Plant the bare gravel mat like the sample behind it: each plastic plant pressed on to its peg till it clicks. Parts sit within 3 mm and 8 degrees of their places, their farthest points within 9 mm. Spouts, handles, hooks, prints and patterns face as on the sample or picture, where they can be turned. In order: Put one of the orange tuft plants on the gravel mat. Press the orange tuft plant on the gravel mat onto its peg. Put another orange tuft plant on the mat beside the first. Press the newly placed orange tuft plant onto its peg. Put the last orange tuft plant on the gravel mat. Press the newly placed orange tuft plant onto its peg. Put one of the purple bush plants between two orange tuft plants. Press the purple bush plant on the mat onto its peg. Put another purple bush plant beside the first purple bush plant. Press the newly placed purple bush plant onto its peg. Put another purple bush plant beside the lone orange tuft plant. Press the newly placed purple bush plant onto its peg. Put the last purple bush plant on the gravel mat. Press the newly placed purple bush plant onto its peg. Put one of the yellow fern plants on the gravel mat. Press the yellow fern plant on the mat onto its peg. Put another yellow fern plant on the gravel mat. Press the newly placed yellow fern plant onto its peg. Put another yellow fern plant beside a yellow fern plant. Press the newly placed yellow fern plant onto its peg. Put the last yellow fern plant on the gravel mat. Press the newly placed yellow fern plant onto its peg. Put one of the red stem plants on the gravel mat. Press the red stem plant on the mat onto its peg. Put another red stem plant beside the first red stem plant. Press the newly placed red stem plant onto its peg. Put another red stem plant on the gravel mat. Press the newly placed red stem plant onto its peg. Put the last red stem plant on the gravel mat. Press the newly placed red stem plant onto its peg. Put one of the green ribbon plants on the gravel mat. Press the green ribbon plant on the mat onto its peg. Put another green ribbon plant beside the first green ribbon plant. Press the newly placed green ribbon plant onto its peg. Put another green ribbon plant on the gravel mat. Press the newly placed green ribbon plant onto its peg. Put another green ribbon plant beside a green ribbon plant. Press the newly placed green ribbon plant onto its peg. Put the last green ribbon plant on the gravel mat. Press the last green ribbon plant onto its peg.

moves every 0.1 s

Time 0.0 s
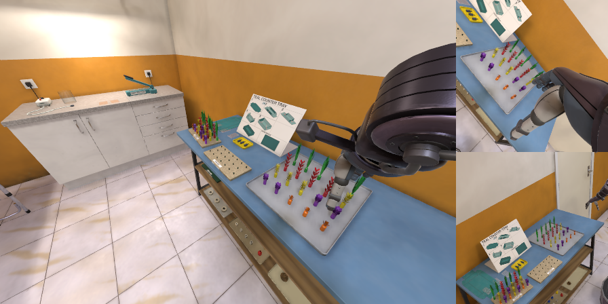C535 R549552301500600500563500578081t513490603i518589604m503590605r489590602l476588586e575494229 E539535

R499500500
B501502500
B504509500
B508518500
B512528500
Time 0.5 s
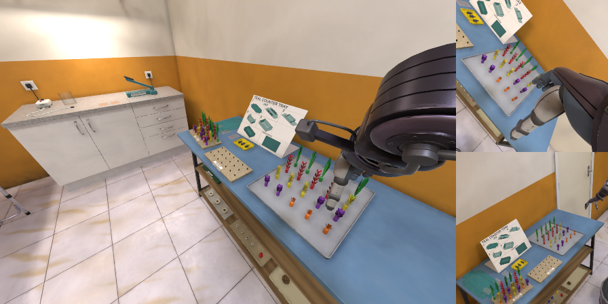C534 R548552301500600500563500578081t513490603i518589604m503590605r489590602l476588586e575494229 E539535

B515536500
B518544501
B521550501
B524556501
B526560500
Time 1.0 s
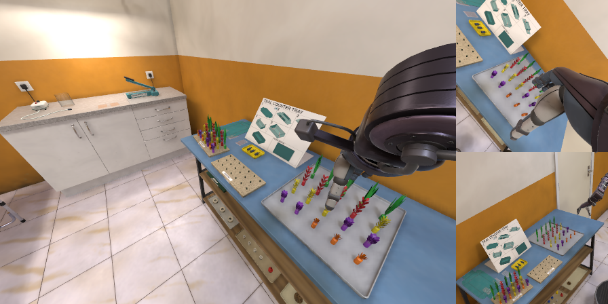C535 R548552301500600500563500578081t513490603i518589604m503590605r489590602l476588586e576494227 E539535

B528564500
B528565500
B528567501
B527565501
B527563501
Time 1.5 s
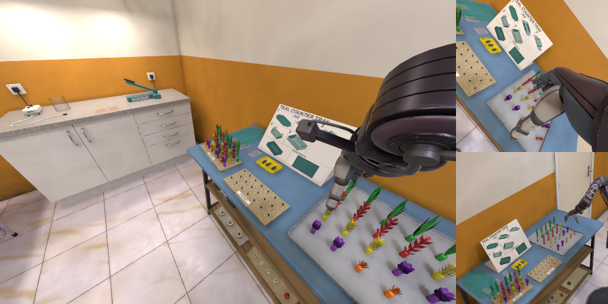C535 R549552301500600500563500578081t513490603i518589604m503590605r489590602l476588586e577494226 E539535

B525560500
B524556500
B521550500
B518543501
B515536500
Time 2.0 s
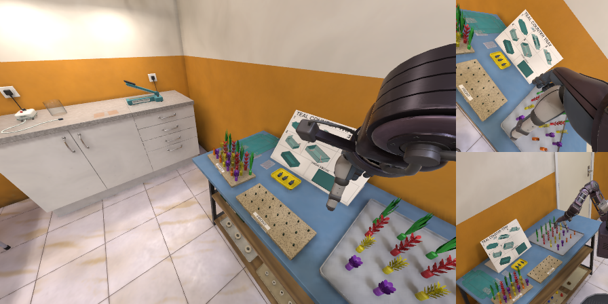C535 R549552301500600500563500578081t513490603i518589604m503590605r489590602l476588586e576494227 E539535

B512527500
B508518500
B504509500
hold
hold
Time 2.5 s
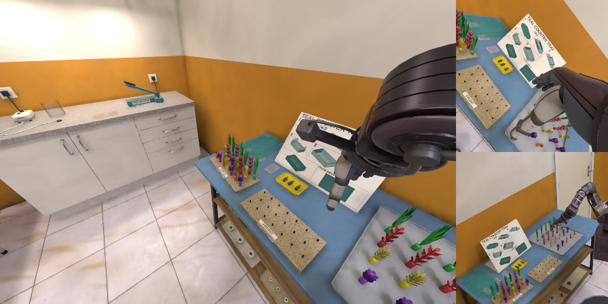C535 R549552301500600500563500578081t513490603i518589604m503590605r489590602l476588586e575494229 E539535

hold
hold
R498500502
hold
hold
hold
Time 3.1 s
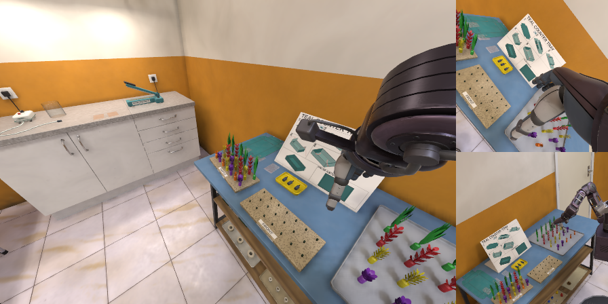C535 R549552301500600500563500578081t513490603i518589604m503590605r489590602l476588586e575494229 E539535

R499497500
R499491500e500491500
R499483500e500482500
R499476501e500476500
R498471501e500476499
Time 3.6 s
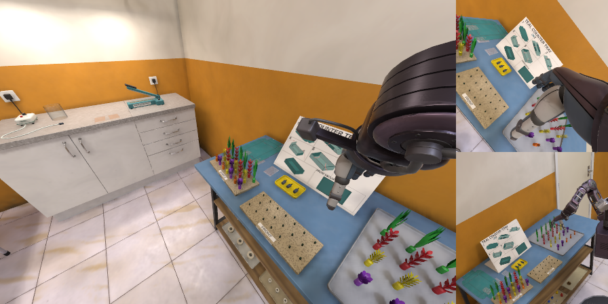C535 R549552301500600500563500578081t513490603i518589604m503590605r489590602l476588586e575495229 E539535

R498471500e500476499
R499475500e500476499
R499477500e500477500
R499478501e500477500
R499477500e500477500
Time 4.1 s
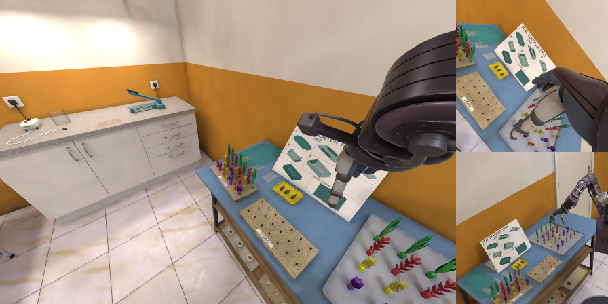C535 R549550301500600500563500578081t513490603i518589604m503590605r489590602l476588586e575495229 E539535

R499477500e500476500
R499478500e500477501
R499483501e500478502
R499491501e500486502
hold
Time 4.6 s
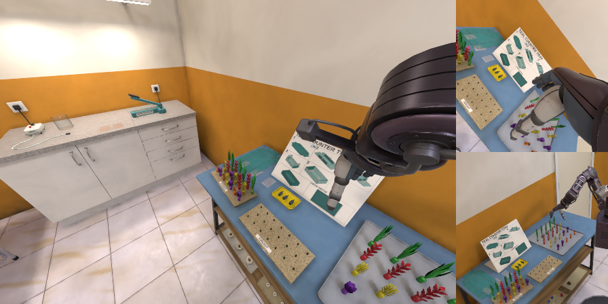C535 R549552301500600500563500578081t513490603i518589604m503590605r489590602l476588586e575494229 E539535

hold
hold
hold
hold
E487504
E461512
